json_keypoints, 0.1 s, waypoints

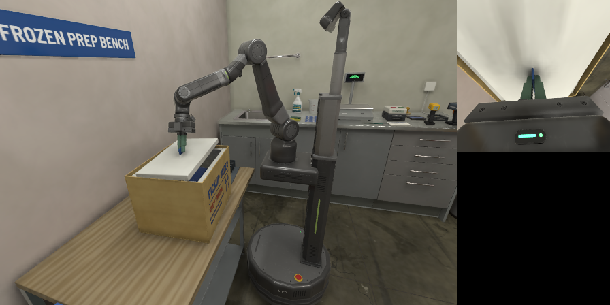R 458 418 324, -7 38 -92, -100 -8 5, 4. Base. Camera -40 1161 650, 32 -87 -38, -94 -33 -5
{"arm": {"points": [467.3, 372.0, 434.2, 470.4, 418.6, 323.0, 446.6, 416.7, 324.1]}, "base": [0.0, 0.0, 0.000]}

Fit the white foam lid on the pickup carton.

{"arm": {"points": [463.1, 367.9, 419.2, 471.3, 418.6, 309.9, 445.3, 416.4, 310.0]}, "base": [0.0, -0.7, 0.000]}
